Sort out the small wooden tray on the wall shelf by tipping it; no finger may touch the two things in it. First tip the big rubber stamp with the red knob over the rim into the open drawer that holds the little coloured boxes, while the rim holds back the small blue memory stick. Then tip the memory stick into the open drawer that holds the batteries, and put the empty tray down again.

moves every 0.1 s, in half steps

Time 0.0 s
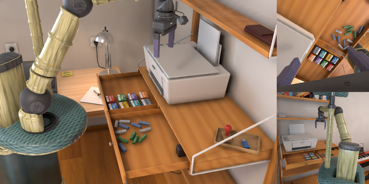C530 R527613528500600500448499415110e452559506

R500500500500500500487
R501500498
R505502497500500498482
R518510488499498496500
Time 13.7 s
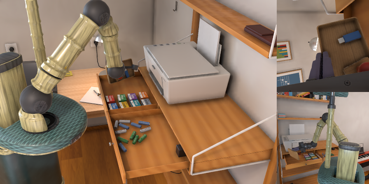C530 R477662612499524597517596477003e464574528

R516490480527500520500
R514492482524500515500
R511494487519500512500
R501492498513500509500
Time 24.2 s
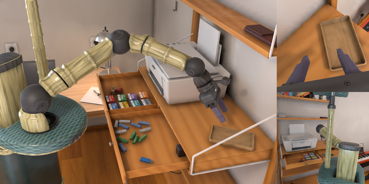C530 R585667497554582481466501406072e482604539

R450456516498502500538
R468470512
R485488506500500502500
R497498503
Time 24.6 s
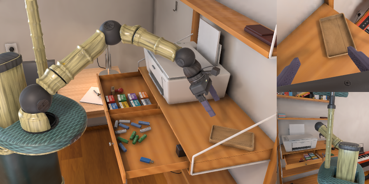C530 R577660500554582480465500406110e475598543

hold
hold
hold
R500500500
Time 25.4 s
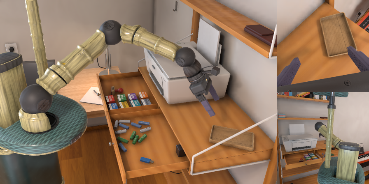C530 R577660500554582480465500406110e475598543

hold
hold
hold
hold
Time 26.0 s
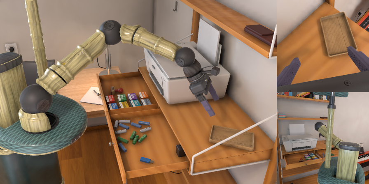C530 R577660500554582480466500406110e475598543

R500498498
hold
hold
hold
hold
hold
hold
R497498505
hold
hold
hold
hold
hold
hold
hold
hold
hold
hold
hold
hold
R498498500
hold
R501500496
hold
hold
R500500500
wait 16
R497498505
hold
R500498500
R502500493
hold
R500500498
R500500500
hold
hold
hold
hold
R497498503
hold
R501500504
hold
hold
hold
hold
hold
hold
hold
hold
hold
R496498501
R494498501
R500498498
R504500493
hold
hold
hold
hold
R498500500
hold
hold
R499498502
hold
hold
hold
hold
hold
hold
hold
hold
hold
hold
hold
hold
hold
R501500498
R501500496
hold
hold
hold
hold
hold
hold
hold
R497498505
hold
hold
hold
hold
hold
hold
hold
hold
hold
hold
hold
hold
hold
R501500498
R501500496
R500498498
hold
R500500500
hold
hold
hold
hold
hold
R497498503
hold
R501500504
hold
hold
hold
hold
hold
hold
hold
hold
R496496501
R500498498
R502500493
done
